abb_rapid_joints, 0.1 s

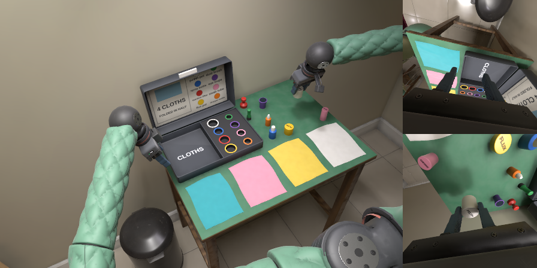R joints 103 34 -98 114 80 -79 74, 738 -26 120, 34 4 -94, -13 99 0, 36. L joints 103 91 -92 114 112 -90 -58, 580 553 155, 4 -34 -94, 99 12 0, 59. Torso joints 466. Camera -104 559 959, 66 -14 -73, -30 -95 -9
T_ROB_R: MoveAbsJ [103.1,34.5,-98.0,114.2,80.1,-79.2,74.0], vmax, fine, tool0;
T_ROB_R: g_MoveTo 35.9;
T_ROB_L: MoveAbsJ [103.3,90.8,-91.7,114.0,111.6,-89.9,-57.9], vmax, fine, tool0;
T_ROB_L: g_MoveTo 59.0;
Set_torso [465.8];

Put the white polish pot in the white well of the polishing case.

T_ROB_R: MoveAbsJ [103.0,29.8,-97.6,111.7,80.2,-79.4,76.0], vmax, fine, tool0;
T_ROB_R: g_MoveTo 32.4;
T_ROB_L: MoveAbsJ [103.4,90.8,-91.6,114.1,111.6,-90.0,-57.7], vmax, fine, tool0;
Set_torso [464.3];
